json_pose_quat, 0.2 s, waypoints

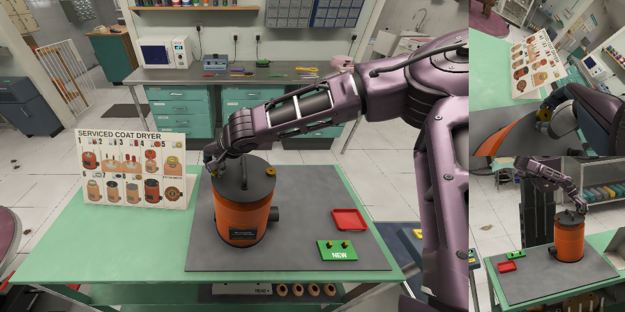R 494 13 282, 0 -1 -100, 80 61 -1, 19, tips 13 23 104, 20 55 106, 5 55 105, -8 33 49, -18 33 45. Base. Camera 136 -9 653, 74 -6 -66, -8 -100 0
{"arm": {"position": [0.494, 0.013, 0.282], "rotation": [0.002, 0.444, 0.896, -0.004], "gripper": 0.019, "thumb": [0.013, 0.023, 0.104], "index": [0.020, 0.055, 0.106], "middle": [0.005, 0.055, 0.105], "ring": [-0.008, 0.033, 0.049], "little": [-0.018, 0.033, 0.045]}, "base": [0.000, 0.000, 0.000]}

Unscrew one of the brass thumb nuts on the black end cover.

{"arm": {"position": [0.493, 0.013, 0.282], "rotation": [0.001, 0.277, 0.961, 0.001], "gripper": 0.005, "thumb": [0.013, 0.032, 0.102], "index": [0.019, 0.047, 0.104], "middle": [0.005, 0.050, 0.104], "ring": [-0.009, 0.034, 0.048], "little": [-0.018, 0.034, 0.043]}}
